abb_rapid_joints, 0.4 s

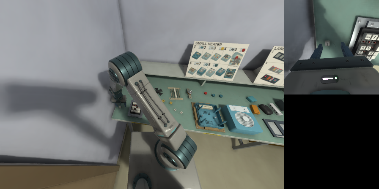R joints -46 46 -3 106 4 28 37, 423 339 39, 0 0 -100, 4 -100 0, 62. Torso joints 563. Base. Camera -3 151 766, 60 1 -80, 1 -100 0
MoveAbsJ [-45.7,45.7,-3.3,106.3,4.4,28.2,37.5], vmax, fine, tool0;
g_MoveTo 62.2;
Set_torso [563.4];
Set_base [0.0,0.0,0.0];

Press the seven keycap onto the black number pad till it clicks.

MoveAbsJ [-45.4,48.4,-3.0,105.7,4.5,25.9,37.2], vmax, fine, tool0;
Set_base [0.1,0.0,0.0];
